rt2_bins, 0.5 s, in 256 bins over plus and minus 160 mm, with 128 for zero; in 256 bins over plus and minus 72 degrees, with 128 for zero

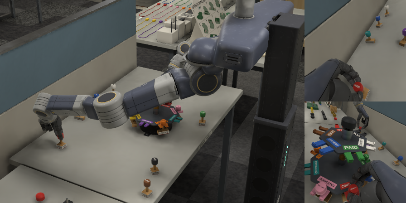R 383 -167 82, -26 26 -93, 67 74 2, 17, tips 15 30 124, 23 62 125, 6 62 125, -10 43 55, -22 42 51. L 638 255 61, -14 -16 -98, -76 64 0, 17, tips 15 -31 125, 24 -63 126, 6 -62 125, -10 -40 62, -21 -40 56. Base. Camera -366 1414 1005, 41 -78 -47, -89 -46 1

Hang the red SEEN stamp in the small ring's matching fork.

0 128 128 128 128 128 128 248 128 128 128 128 128 128 128 129 129 128 128 128 128 128 128 128 128 155 128 128 128 249 128 127 128 128 128 128 128 128 128 128 128 126 127 127 125 128 128 128
